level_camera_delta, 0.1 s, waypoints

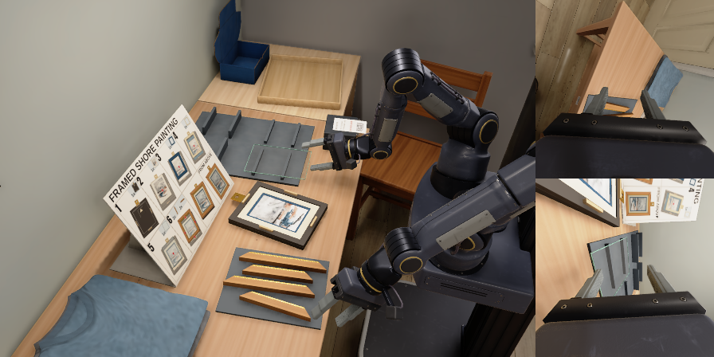R 143 989 1275, -91 36 19, -35 -93 7, 80. L 136 903 621, -58 81 -10, -79 -59 -14, 59. Base. Camera 1080, 1 65 76, 100 -1 0

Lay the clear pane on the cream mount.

R511512496501500503500 L500500501 B500500500
